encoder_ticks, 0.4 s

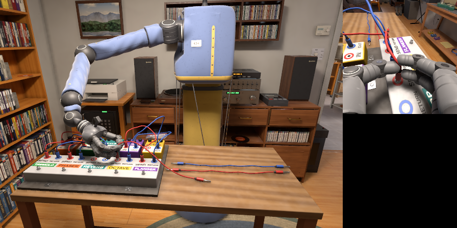R joints 62 64 -89 84 -22 42 137, 801 -369 106, 26 87 -42, 96 -28 1, 0, tips 0 -11 157, 15 3 158, -15 13 160. Torso joints 821. Base. Camera 1542 -36 537, -94 -13 -33, -13 99 -1
2755,2777,1030,2999,1801,2527,3608,0,0,-11,157,15,3,158,-15,13,160,821,0,0,2048

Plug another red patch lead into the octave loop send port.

2739,2768,1031,2988,1808,2529,3604,0,0,6,145,15,-10,150,-15,-4,151,821,0,0,2048
